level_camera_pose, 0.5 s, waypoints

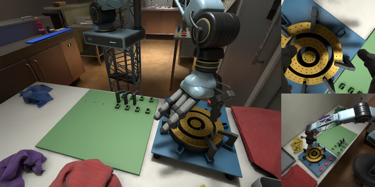R 173 358 321, -3 98 -18, -97 -8 -24, 127, tips 0 -77 176, 30 123 159, 0 73 178, -30 124 157. Camera 533, -2 60 80, 100 3 0
R543590330497598482403492476127t500500500i500500500m500500500r500500500

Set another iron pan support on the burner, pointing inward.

R522591354499599487411494454095t500513499i500502498m500479500
